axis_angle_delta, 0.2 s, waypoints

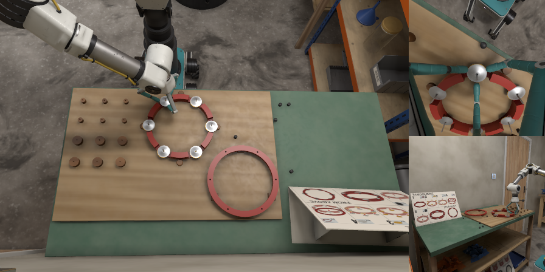R 409 57 7, 0 0 -100, -1 100 0, 43, tips 0 -28 167, 25 14 168, -25 14 168. Base. Camera 898 151 1020, -33 5 -94, 0 100 6

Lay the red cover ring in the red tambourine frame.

position: 0.0 0.0 0.1; rotation: -0.43 0.89 0.17 0.5; gripper: 5.0; thumb: 0.0 -0.4 0.3; index: 0.2 0.1 0.2; middle: -0.2 0.2 0.2
